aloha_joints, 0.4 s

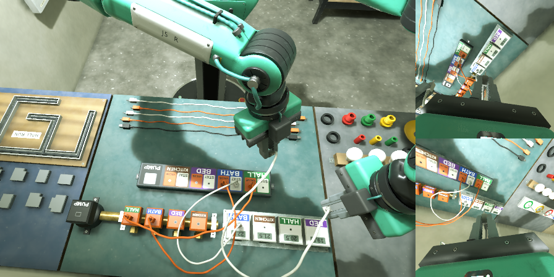R joints 115 -2 -107 70 113 -66 35, 653 160 292, 22 22 -95, -55 83 7, 12. L joints 108 32 -104 57 116 -87 -43, 763 274 288, 3 -22 -97, 92 38 -6, 12. Torso joints 654. Base. Camera 858 50 747, -44 -3 -90, -7 100 0
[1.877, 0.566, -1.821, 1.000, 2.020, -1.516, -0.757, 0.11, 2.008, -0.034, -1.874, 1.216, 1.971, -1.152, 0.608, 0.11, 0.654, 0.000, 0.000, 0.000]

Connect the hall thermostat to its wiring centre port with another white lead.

[1.730, 0.712, -1.715, 1.124, 2.067, -1.221, -0.819, 0.00, 2.029, -0.095, -2.009, 1.341, 1.717, -0.873, 0.922, 0.00, 0.653, 0.000, 0.000, 0.000]
